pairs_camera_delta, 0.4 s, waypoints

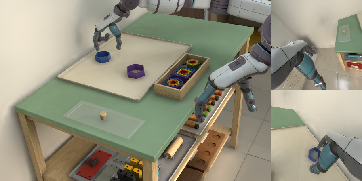R -133 -209 1741, 7 84 54, -100 3 8, 53, tips 21 7 153, 21 108 155, 9 55 92. L 239 51 971, 6 84 54, 99 -12 8, 119, tips 22 14 152, 30 -130 154, 6 -130 154. Base. Camera 843, -6 -84 -54

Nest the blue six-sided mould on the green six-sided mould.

R: position x=-31 y=+2 z=+15 rotation rx=+0.6 ry=-0.5 rz=+0.7 grip=+1 thumb thumb_x=+0 thumb_y=+0 thumb_z=+0 index index_x=+0 index_y=+1 index_z=+0 middle middle_x=+0 middle_y=+0 middle_z=+0 | L: position x=+0 y=+0 z=+0 rotation rx=+0.1 ry=+0.0 rz=+0.0 | base forward=+0 left=+0 turn_left=+0.0
